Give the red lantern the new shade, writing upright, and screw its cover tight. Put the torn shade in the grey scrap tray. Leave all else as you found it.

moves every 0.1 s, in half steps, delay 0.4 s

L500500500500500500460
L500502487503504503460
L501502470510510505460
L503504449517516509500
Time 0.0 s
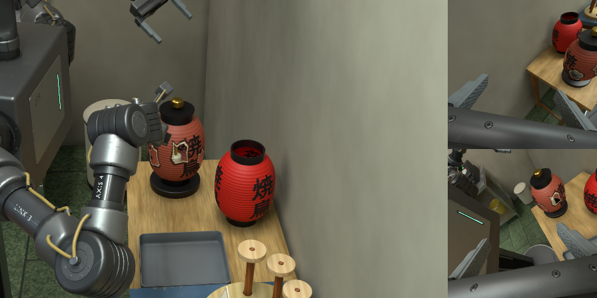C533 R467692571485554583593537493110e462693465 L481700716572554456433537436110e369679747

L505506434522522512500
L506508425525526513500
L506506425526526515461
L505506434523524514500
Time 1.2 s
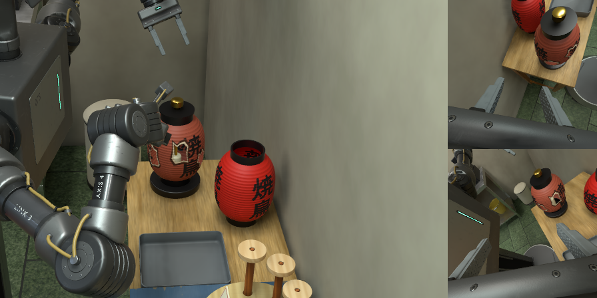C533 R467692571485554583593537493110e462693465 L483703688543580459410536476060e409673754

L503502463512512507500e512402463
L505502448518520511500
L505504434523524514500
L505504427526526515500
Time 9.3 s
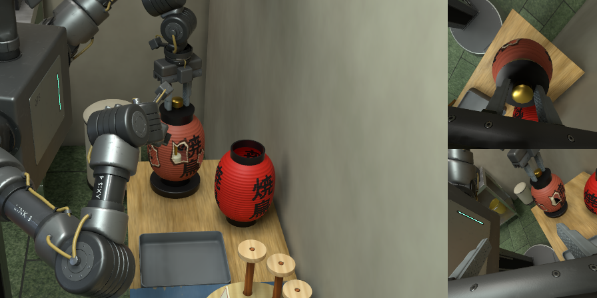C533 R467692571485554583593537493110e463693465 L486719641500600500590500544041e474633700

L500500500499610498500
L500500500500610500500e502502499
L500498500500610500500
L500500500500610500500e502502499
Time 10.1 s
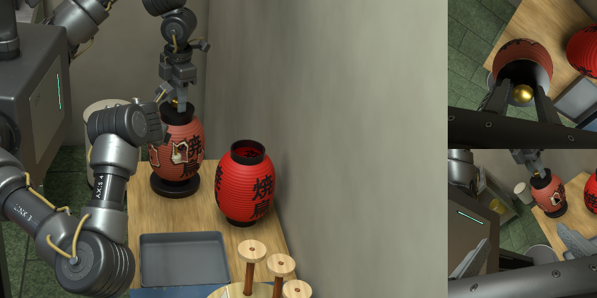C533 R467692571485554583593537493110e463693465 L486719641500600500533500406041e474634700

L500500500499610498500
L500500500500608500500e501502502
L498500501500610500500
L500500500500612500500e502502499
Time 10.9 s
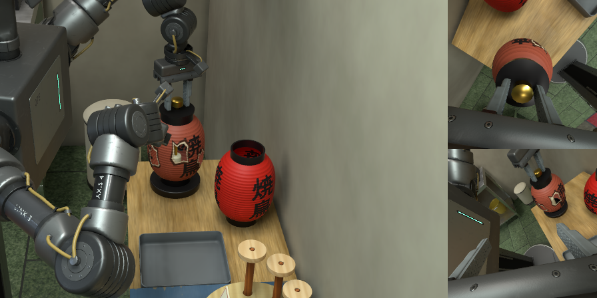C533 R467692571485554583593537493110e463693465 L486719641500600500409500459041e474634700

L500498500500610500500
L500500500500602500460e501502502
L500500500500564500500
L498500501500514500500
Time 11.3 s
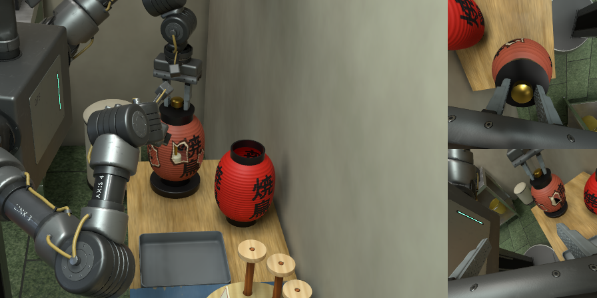C533 R467692571485554583593537493110e462693465 L486719641500600500411500546041e475634700

L498502501500458500500
L498502501500414500500e502502499
L498502501500394500500
L498502501500388500500e502504499
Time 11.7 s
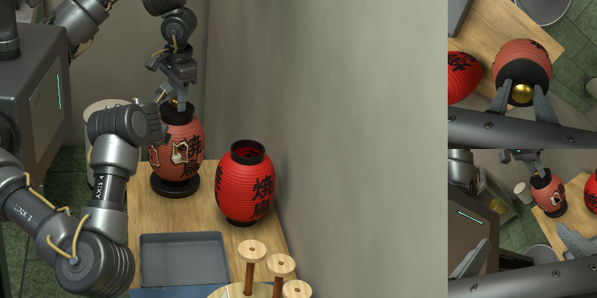C533 R467692571485554583593537493110e462693465 L487719641500600500450500587031e475634700

L498502501500388500500
L498502501500390500500e502502499
L500502500500390500500
L500502500500388500500e502502499
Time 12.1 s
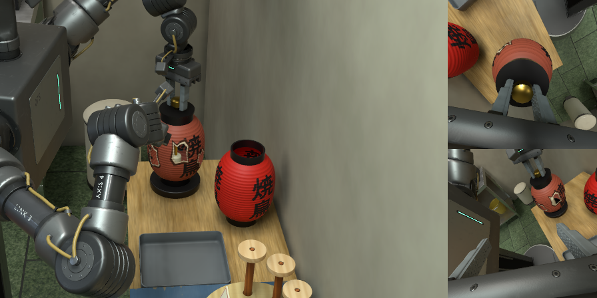C533 R467692571485554583593537493110e463693465 L487719641500600500415500553031e475634700

L500502500500388500500
L500502500500388500500e501502502
L498502501500388500500
L498502501500388500500e502502501
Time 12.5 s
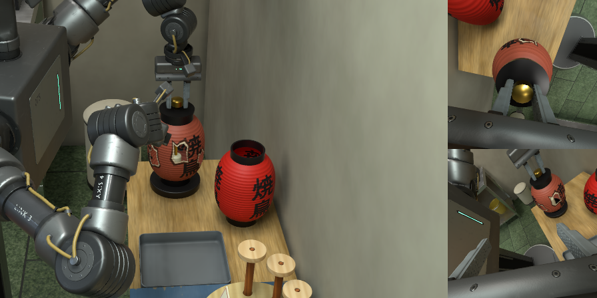C533 R467692571485554583593537493110e463693465 L486719641500600500406500467031e475634700

L500502500500390500500
L500502500500388500500e502502501
L500502500500388500500
L500502500500388500500e501502502
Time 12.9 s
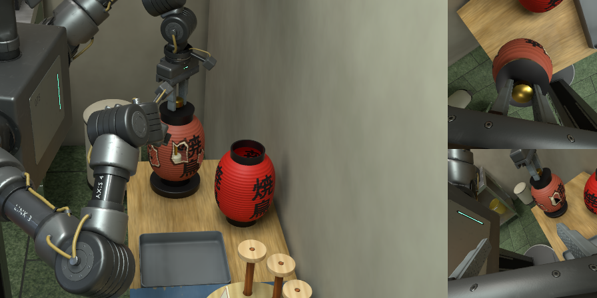C533 R467692571485554583593537493110e463693465 L486719641500600500449500414031e474634700

L500502500500388500500
L500502500500388500500e502504501
L498502501500390500500
L498502501500390500500
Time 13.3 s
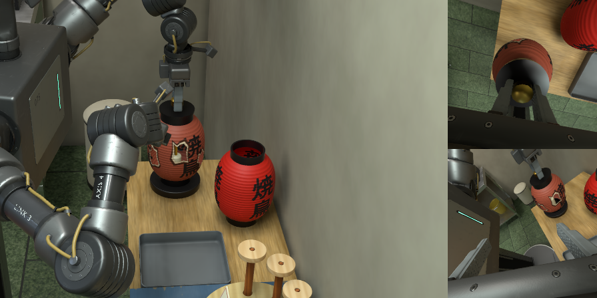C533 R467692571485554583593537493110e463693465 L486719641500600500535500406031e474633700

L498502501500388500500e501502502
L498502501500388500500
L498502501500390500500e502504501
L498502501500388500500
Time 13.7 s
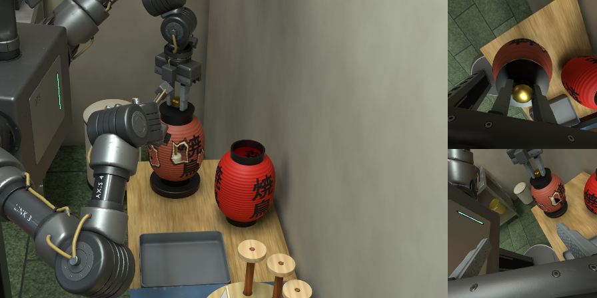C533 R467692571485554583593537493110e463693465 L486719641500600500587500450031e474633700

L498502501500388500500e502502501
L498502501500396500500
L498502501500432500500
hold
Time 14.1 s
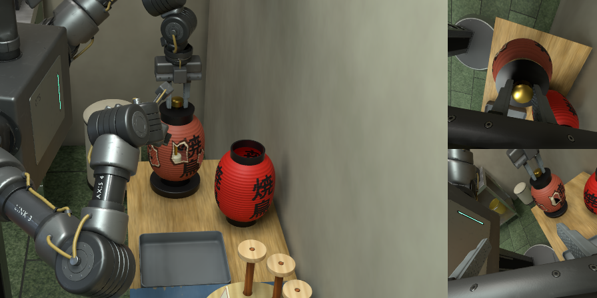C533 R467692571485554583593537493110e463693465 L486719641500600500596500527031e474633700

hold
hold
L498500501500498500510
L498500501500504500500
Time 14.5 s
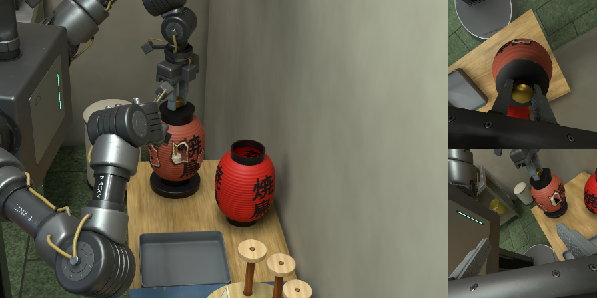C533 R467692571485554583593537493110e463693465 L487719641500600500558500582031e474633700

L500500500500542500500e502504501
L500500500500584500500
L500500500500606500500e501502502
L500498500499610498500
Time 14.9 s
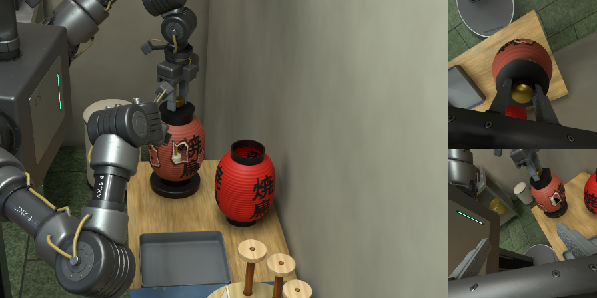C533 R467692571485554583593537493110e463693465 L486719641500600500556500583041e474633700

L500500500500612500500e501502502
L500500500500610500500
L500500500500610500500e502502499
L500498500500610500500
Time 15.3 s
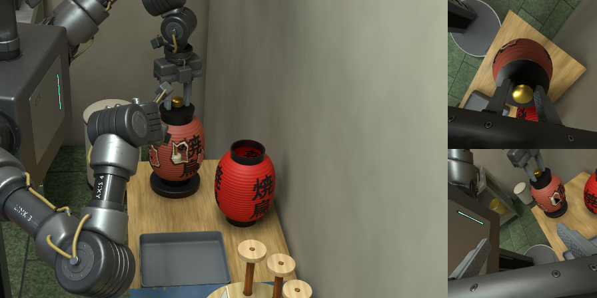C533 R467692571485554583593537493110e463693465 L486719641500600500593500538041e474633700

L498500501500610500500e502502501
L500500500499612498500
L500500500499612498500e501502502
L500500500500612500500
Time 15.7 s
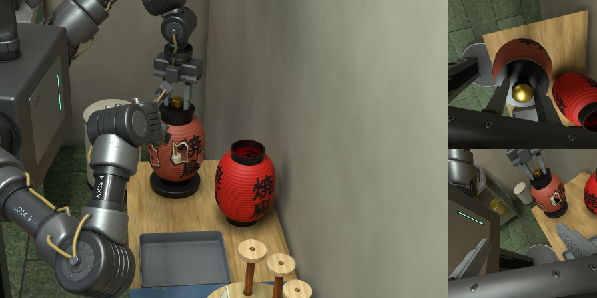C533 R467692571485554583593537493110e463693465 L486719641500600500592500460041e474633700

L500500500502610499500e502502499
L500500500500610500500
L500500500500612500500e501502502
L500498500500610500500
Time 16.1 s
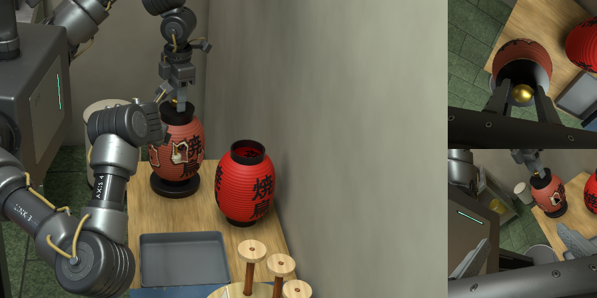C533 R467692571485554583593537493110e463693465 L486719641500600500535500406041e474633700

L500500500500612500500e502500501
L500500500500612500500
L500500500500612500500e501502502
L500500500500612500500
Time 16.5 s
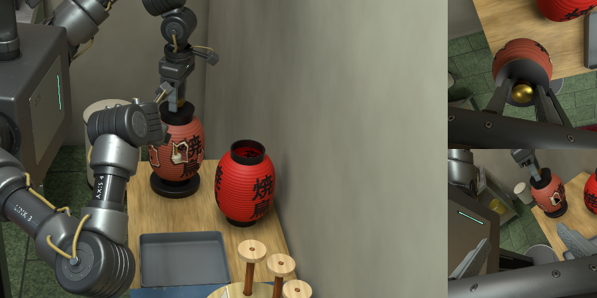C533 R467692571485554583593537493110e463693465 L486719641500600500457500410041e474634700

L498500501500612500500e501504502
L500498500500612500500
L500500500500610500500e502502501
L500500500500610500500
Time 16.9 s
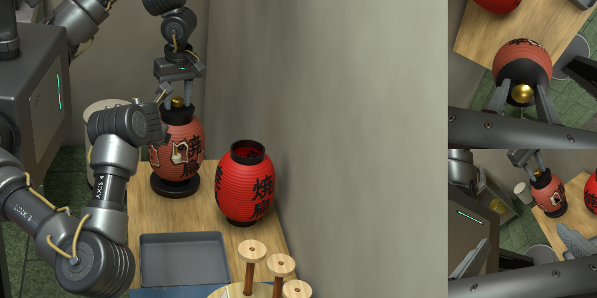C533 R467692571485554583593537493110e463693465 L486719641500600500405500468041e474633700

L498500501500610500500e501502502
L500500500500604500460
L500500500500566500500
L500500500500516500500
